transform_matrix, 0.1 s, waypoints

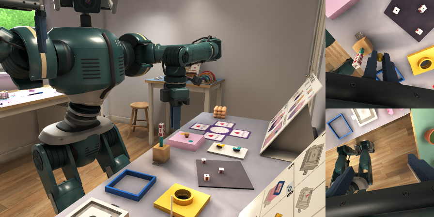R 254 -330 1195, 0 0 -100, 0 -100 0, 110. L 374 61 960, 2 -1 -100, 83 -56 2, 12. Base. Camera 780 -523 1199, -59 76 -26, 79 62 0
right matrix: 1.000 0.000 0.000 0.254 0.000 -1.000 0.001 -0.330 0.000 -0.001 -1.000 1.195; gripper: 0.110
left matrix: 0.558 0.830 0.018 0.374 0.830 -0.558 -0.005 0.061 0.005 0.018 -1.000 0.960; gripper: 0.012
base: 0.000 0.000 0.000

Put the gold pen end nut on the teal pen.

right matrix: 1.000 0.000 0.000 0.254 0.000 -1.000 0.000 -0.330 0.000 0.000 -1.000 1.195
left matrix: 0.504 0.864 0.008 0.353 0.864 -0.504 -0.004 0.057 0.001 0.008 -1.000 0.970; gripper: 0.000
